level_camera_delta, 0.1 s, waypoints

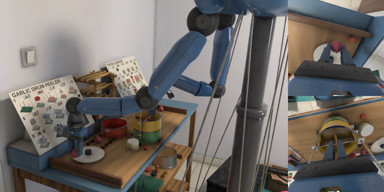R 57 535 1410, -16 98 7, -41 0 -91, 14. L -293 631 1134, -3 100 1, -92 -3 39, 34. Base. Camera 1480, 1 30 95, 100 -3 0

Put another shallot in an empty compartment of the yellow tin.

R490470520502491499538 L530470540503492502466 B500500500
